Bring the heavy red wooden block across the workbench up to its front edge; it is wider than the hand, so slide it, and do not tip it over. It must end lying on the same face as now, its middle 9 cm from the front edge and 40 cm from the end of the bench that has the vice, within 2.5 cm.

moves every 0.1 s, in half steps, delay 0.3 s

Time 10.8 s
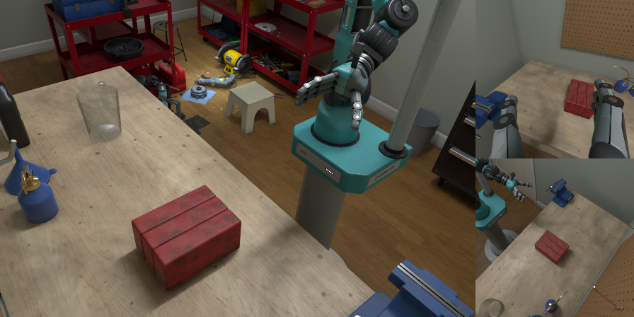C540 R551608418444530423417486555106t500436622i519562623m500562623r481562623

hold
R492504499
R482508496501502498500
R463516492502506494500t500502501i500499500m500499500r500499500
R441524489503512491500t500506502i500497501m500497501r500497501
R421532484505518485500t500503500i500497500m500497500r500497500
R410538480506522481500t500504502i500498501m500498501r500498501
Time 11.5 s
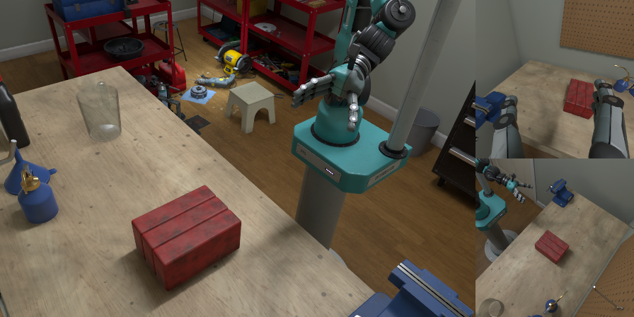C540 R549609418443530424418486555106t500436622i519562623m500562623r481562623

R406540479507524479500t500498498i500500499m500500499r500500499
R410538480505526478500t500501499i500500499m500500499r500500499
R415536482505528478500t500505502i500498501m500498501r500498501
R420534482505528478500t500499499i500499500m500499500r500499500
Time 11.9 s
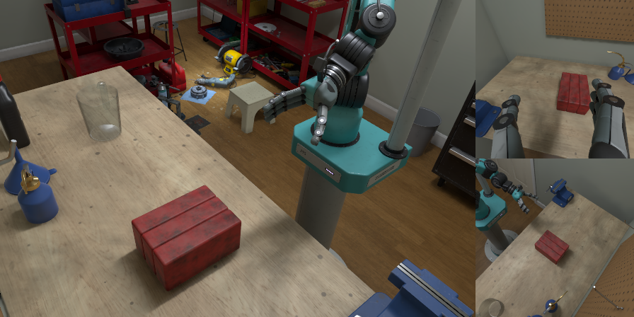C540 R531617414438540433425493566104t500440623i519560624m500560624r481560624

R422534482503528478500t500502499i500496500m500496500r500496500
R423534485503528478500i500497499m500497499r500497499
R425532484503528478500t500502499i500497499m500497499r500497499
R425532484503528480500t500503499i500496499m500496499r500496499
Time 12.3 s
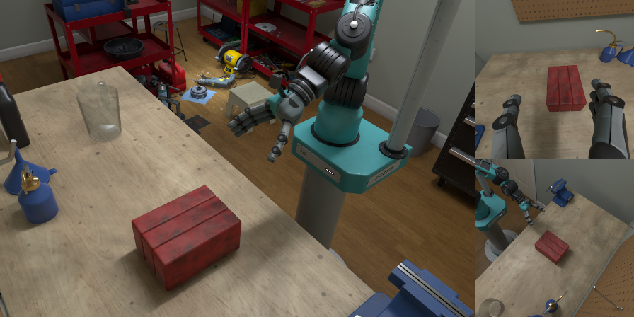C540 R513625410433553448439501579101t500442623i519558624m500558624r481558624

R425534484501528479500
R423536483501528479500t500503500i500499500m500499500r500499500
R420536482501528479500t500505501i500496501m500496501r500496501
R415540482500528481500t500500499i500500501m500500501r500500501
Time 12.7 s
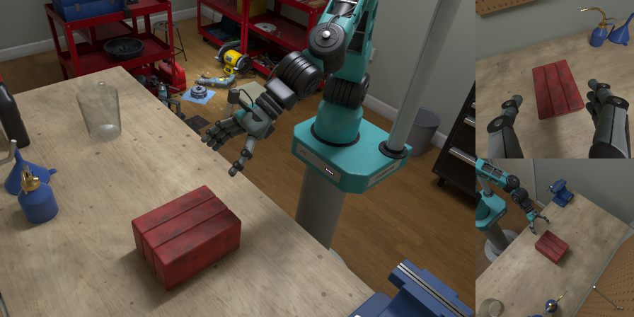C540 R497632406434565463458508590093t500445622i519553623m500553623r481553623

R413542482500528481500t500501500i500499500m500499500r500499500
R410546480499528483500i500501500m500501500r500501500
R409546482499524485500
R415544484497518489500
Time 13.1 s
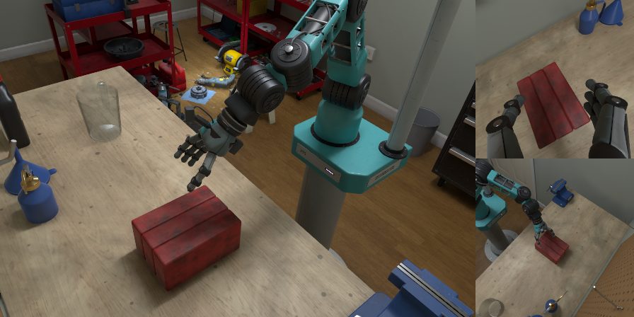C540 R479640403439575477479513597089t500447622i519551624m500551624r481551624

R425540485498510493500
R435538487
R443534487
R451530490
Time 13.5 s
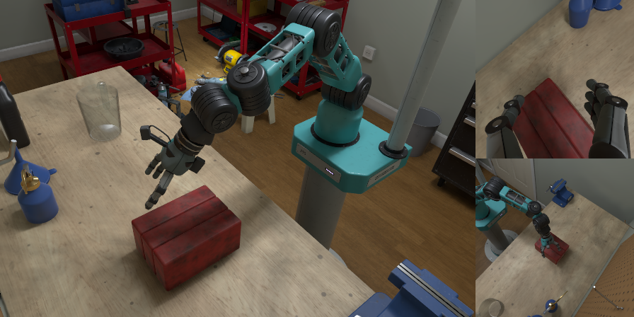C540 R461650399444582486497515599089t500447622i519551623m500551623r481551623

R461524491
R472518495
R482510496
R492504499
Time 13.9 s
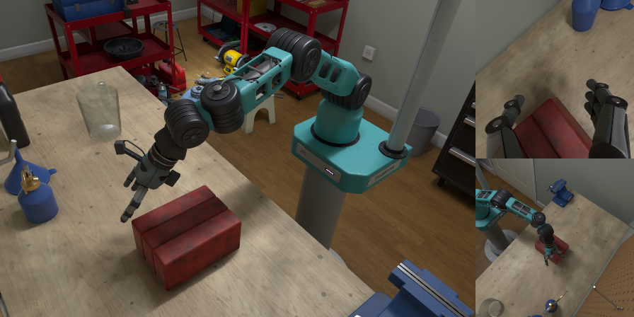C540 R449657396445582486497515599089t500447622i519551623m500551623r481551623

hold
hold
R501502498
R501508496
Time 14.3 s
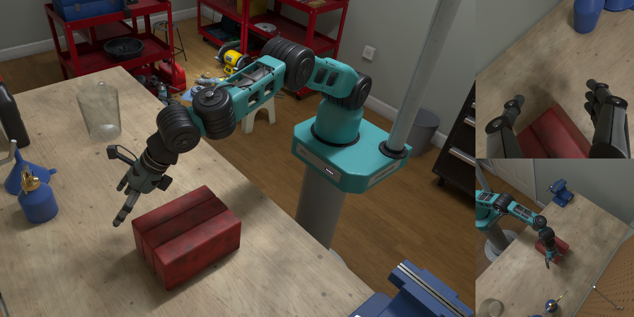C540 R446659396445582486497515599089t500447622i519551623m500551623r481551623

R501518496
R502534494
R503548492
R506550489
R509544491
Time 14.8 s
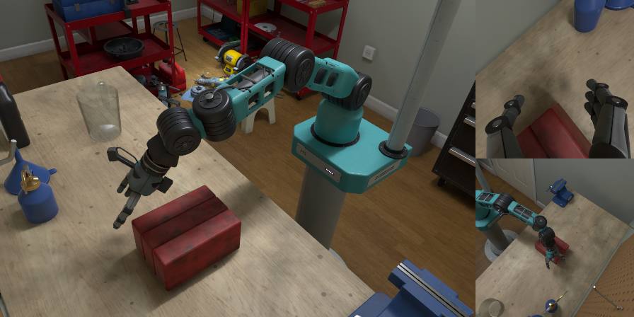C540 R446661395444582486497515599089t500447622i519551623m500551623r481551623

R517534493500498500500
R525520494
R532508494
R535502497
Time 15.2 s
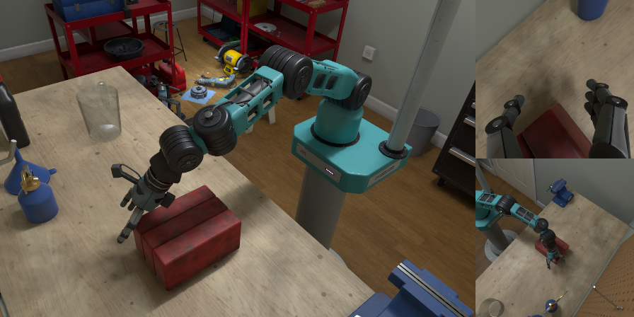C540 R447671393445582486497515599089t500447622i519551623m500551623r481551623

R543502497
R552506494501500498500r500499500
R559506494
R565504494501502498500
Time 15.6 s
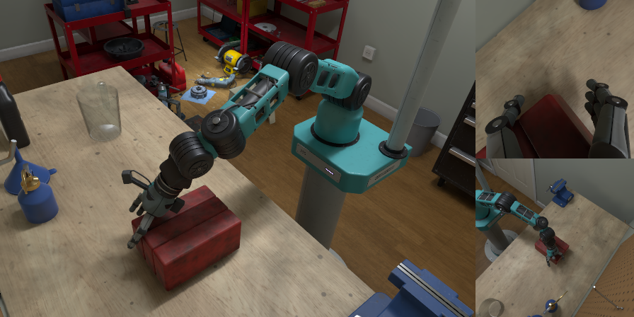C540 R453673393445582485496515599089t500447622i519551623m500551623r481552623

R570504494499502497500
R570506494t500501500r500499500
R570504494500500500500
R573504495501500498500r500498500
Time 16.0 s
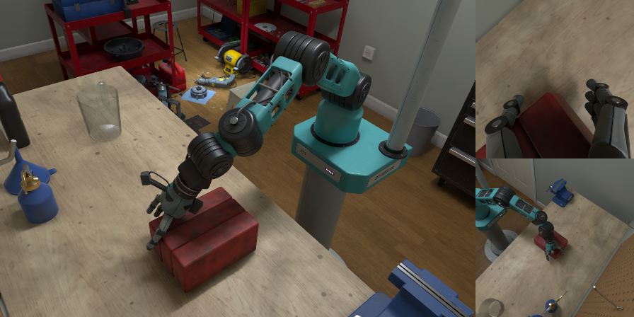C540 R464673392446583485497515599090t500447622i519551623m500551623r481552623

R571504494
R571504494501500498500
R571504494
R571504494498500499500
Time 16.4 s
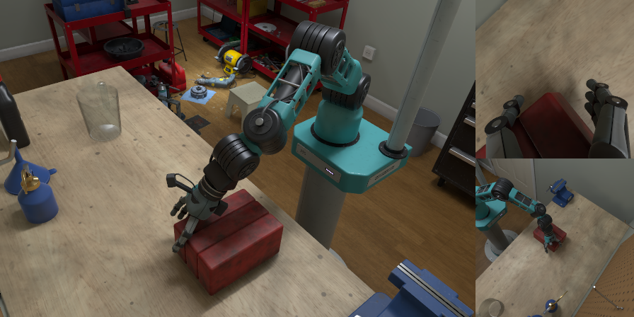C540 R478673391447584485497516599090t500447622i519551623m500551623r481552623

R571504494r500500501
R569504496501500498500t500502500
R567504495
R561504495501500498500
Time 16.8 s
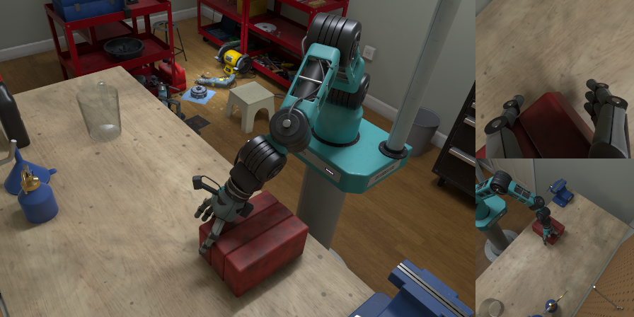C540 R492674390449584484498517599090t500447622i519551623m500551623r481551623

R554504495
R543504497500500500500
R532504498
R522504497t500502501
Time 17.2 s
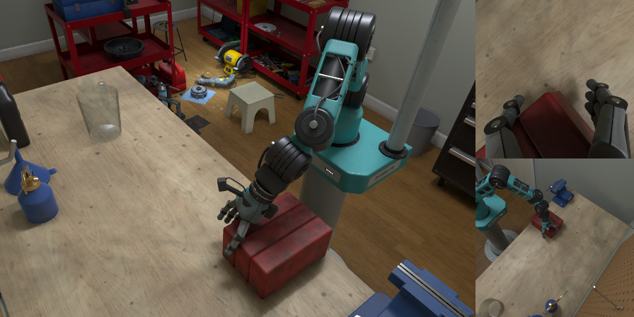C540 R505674389450585484498517599089t500447621i519551623m500551623r481552623

R513504498r500498501
Rr500498500
Rt500502501
Rr500498500
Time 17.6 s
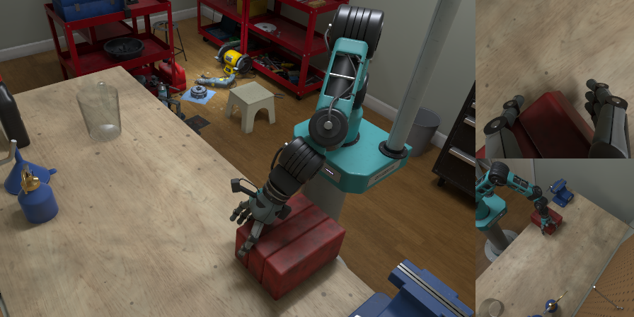C540 R511674389451586484498517598090t500447621i519551623m500551623r481552623

hold
hold
hold
hold
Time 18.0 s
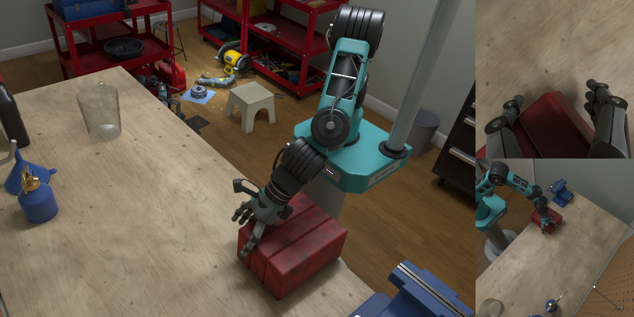C540 R512674389451586484498517598090t500446622i519551623m500551623r481551623

hold
R500502500t500502501
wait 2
R498492499499498502500t500502500
R494480500499496502500t500499500i500502500m500502500r500502501
R493462502500494506500t500497500i500504500m500504500r500504500
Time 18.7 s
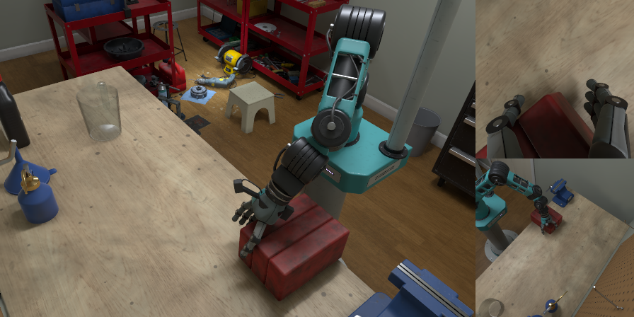C540 R512674389451585484498517598089t500447622i519551623m500551623r481551623

R495446503499490508500i500502500m500502500r500503500
R506430506500486513500t500494500i500504500m500504500r500504500
R515424511499482516500t500493500i500506500m500506500r500507500
R530424518499480516500t500493500i500506500m500506500r500508500
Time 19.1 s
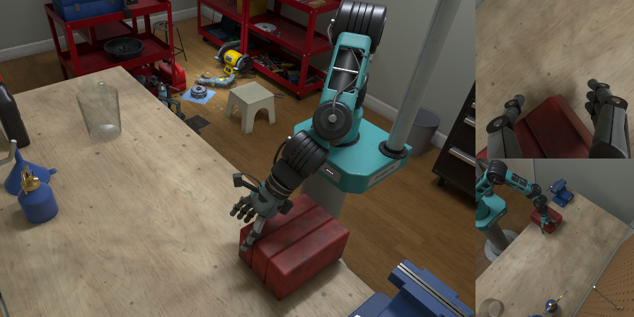C540 R511668389449584482494517598093t500446622i519554623m500554623r481553624

R537430523499482516500t500494500i500505500m500505500
R540442524500486513500
R538454525499492508500
R529470520
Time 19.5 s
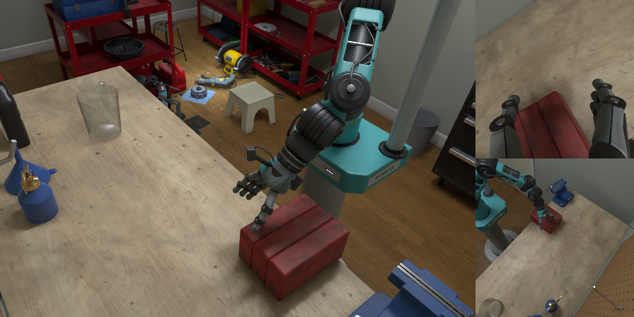C540 R515652392443578474479517596106t500439622i519561623m500561623r481561623

R518484515
R508494507502500501500
hold
hold
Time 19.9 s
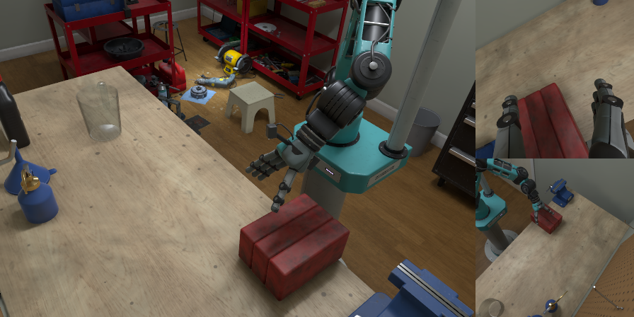C540 R522644397440574470473516595106t500436622i519563623m500563623r481563623

hold
hold
hold
hold
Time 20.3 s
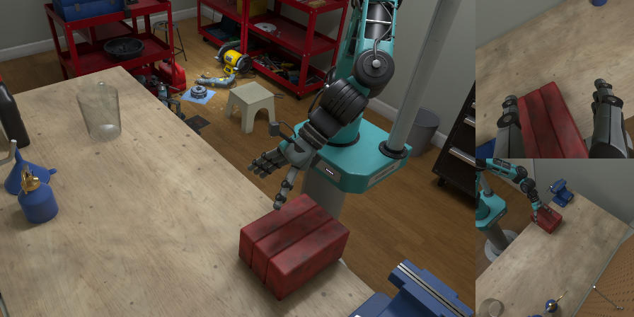C540 R523643398440574471473515595106t500436622i519563623m500563623r481563623

hold
hold
hold
hold
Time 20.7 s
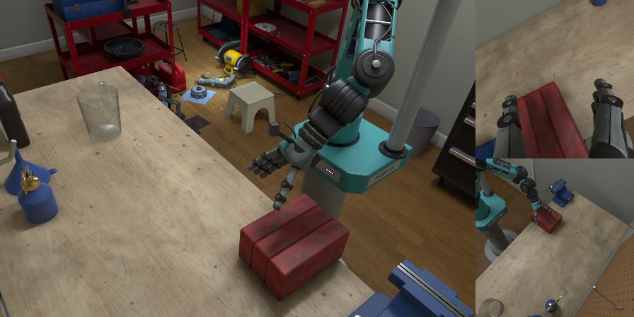C540 R523643397440574471473515595106t500436622i519563623m500563623r481563623

hold
hold
hold
hold
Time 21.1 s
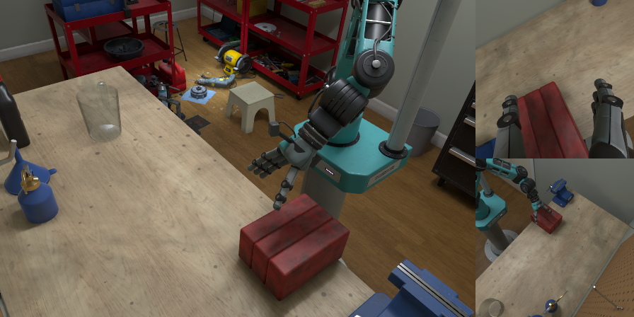C540 R523643397440574471473515595106t500436622i519563623m500563623r481563623

done
